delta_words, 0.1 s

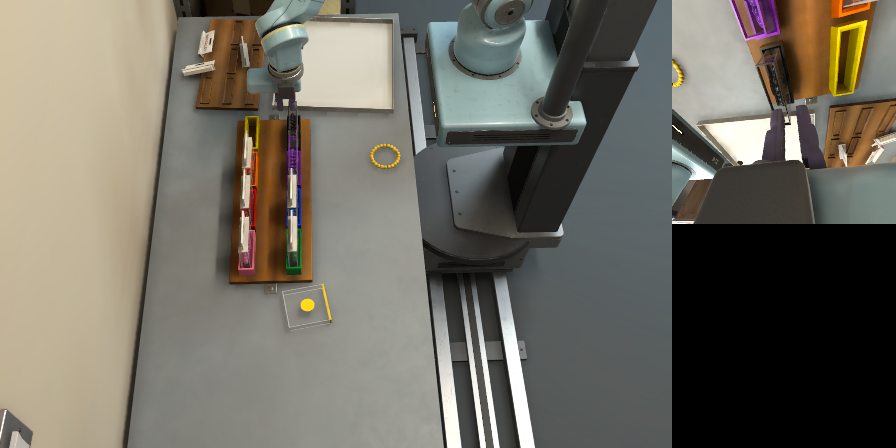R -93 1170 1022, 2 100 -3, -100 2 -3, 13. Base. Camera 1281, 0 85 53, 100 0 0

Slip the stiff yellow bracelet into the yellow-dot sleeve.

R right 19 up 17 near 6 cw 2 open 12 B500500500
